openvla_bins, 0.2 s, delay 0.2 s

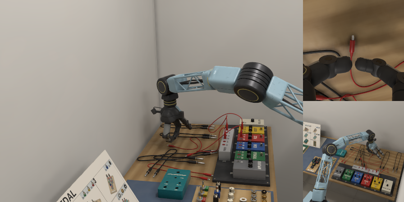R 104 184 1845, 10 93 35, 51 -35 79, 4, tips 0 -14 158, 30 125 157, 0 13 160, -30 125 157. Base. Camera 722, -5 -96 -27

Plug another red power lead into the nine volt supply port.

128 128 128 128 128 128 7 128 128 128 128 128 128 128 128 128 128 128 128 128 128 128
